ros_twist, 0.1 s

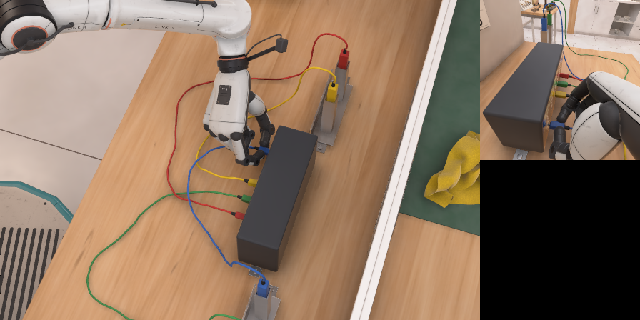R 783 81 842, 45 -21 -87, -43 -90 0, 0, tips 23 51 154, 26 80 157, 9 64 89, -15 61 80, -31 60 72. Base. Camera 803 -784 2305, -4 50 -86, 100 4 -2

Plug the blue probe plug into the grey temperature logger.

twist: {linear: {x: 0.015, y: -0.005, z: 0.000}, angular: {x: 0.00, y: 0.00, z: 0.00}}
gripper: {position: 0.000}
thumb: {thumb_x: 0.000, thumb_y: 0.000, thumb_z: 0.000}
index: {index_x: 0.000, index_y: 0.000, index_z: 0.000}
middle: {middle_x: 0.000, middle_y: 0.000, middle_z: 0.000}
ring: {ring_x: 0.000, ring_y: 0.000, ring_z: 0.000}
little: {little_x: 0.000, little_y: 0.000, little_z: 0.000}
cmd_vel: {linear: {x: 0.000, y: 0.000}, angular: {z: 0.00}}
